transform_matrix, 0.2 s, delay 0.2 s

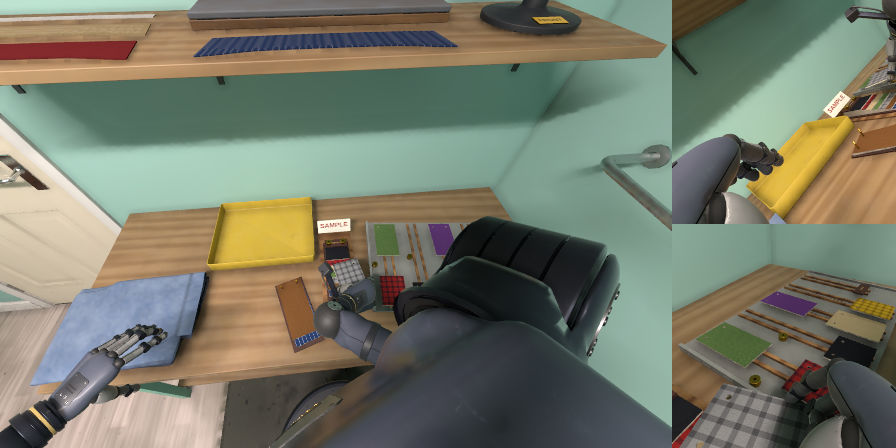R 312 -307 96, 52 -25 -82, -42 -91 1, 51, tips 16 2 125, 15 91 126, 6 45 62, -10 43 56, -22 41 51. L 451 176 190, 18 -46 -87, -30 81 -49, 96, tips 15 12 123, 21 -106 124, 4 -106 125, -13 -107 122, -28 -104 102. Base. Head -42 52. Camera 106 -51 795, 46 -41 -79, -67 -74 0
right matrix: 0.741 -0.423 0.521 0.312 -0.343 -0.906 -0.248 -0.307 0.577 0.006 -0.817 0.096; gripper: 0.051; thumb: 0.016 0.002 0.125; index: 0.015 0.091 0.126; middle: 0.006 0.045 0.062; ring: -0.010 0.043 0.056; little: -0.022 0.041 0.051
left matrix: -0.936 -0.305 0.178 0.451 -0.353 0.814 -0.462 0.176 -0.004 -0.495 -0.869 0.190; gripper: 0.096; thumb: 0.015 0.012 0.123; index: 0.021 -0.106 0.124; middle: 0.004 -0.106 0.125; ring: -0.013 -0.107 0.122; little: -0.028 -0.104 0.102
base: 0.000 0.000 0.000
head: -0.735 0.906

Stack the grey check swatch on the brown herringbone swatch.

right matrix: 0.762 -0.367 0.533 0.351 -0.301 -0.930 -0.210 -0.209 0.573 0.000 -0.819 0.088; gripper: 0.035; thumb: 0.017 0.029 0.124; index: 0.017 0.065 0.125; little: -0.021 0.040 0.052
left matrix: -0.936 -0.304 0.178 0.451 -0.353 0.814 -0.462 0.176 -0.004 -0.495 -0.869 0.190; ring: -0.012 -0.106 0.122
